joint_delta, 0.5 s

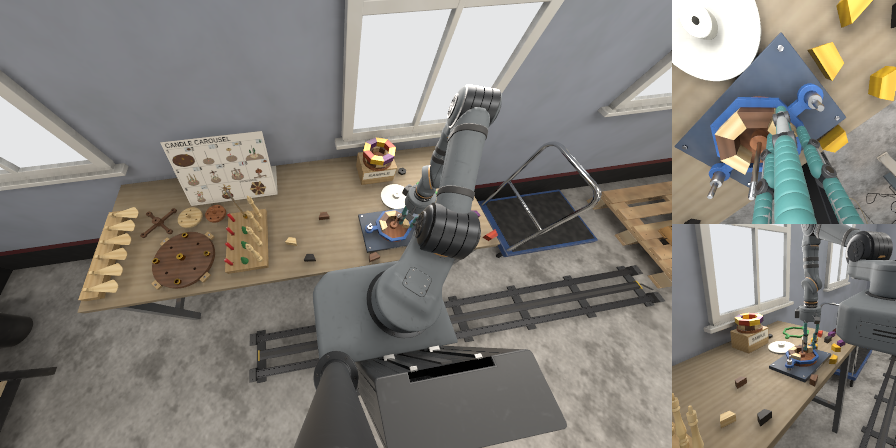R joints 44 -18 63 126 2 -10 -23, 415 -224 70, -1 0 -100, 1 -100 0, 38. Torso joints 903. Base. Camera 3 159 937, 46 -7 -89, -16 -99 0

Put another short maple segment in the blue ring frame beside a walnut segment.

R501502514489501497498462 B500500500
